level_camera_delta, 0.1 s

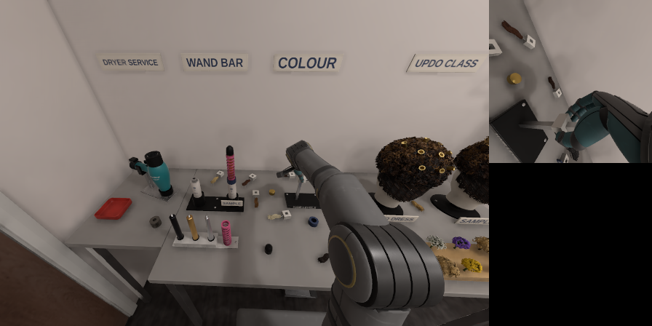R 230 429 511, 41 91 -1, 4 0 100, 25, tips 13 21 104, 18 58 105, 3 59 105. Base. Camera 577, 0 58 82, 100 0 0

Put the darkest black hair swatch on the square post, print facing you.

R499568499500500500485t501512497i500491498m500495499
